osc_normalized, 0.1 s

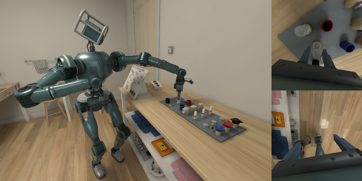R 379 -173 108, 0 0 -100, 0 -100 0, 110. L 542 445 65, 0 -1 -100, 44 -90 0, 40. Base. Camera 986 -440 484, -69 63 -34, 69 73 -5

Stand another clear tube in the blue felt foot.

[0.000, 0.000, 0.000, 0.000, 0.000, 0.000, -1.00, 0.000, 0.000, 0.000, 0.000, 0.000, 0.000, 0.28, 0.000, 0.000, 0.000]
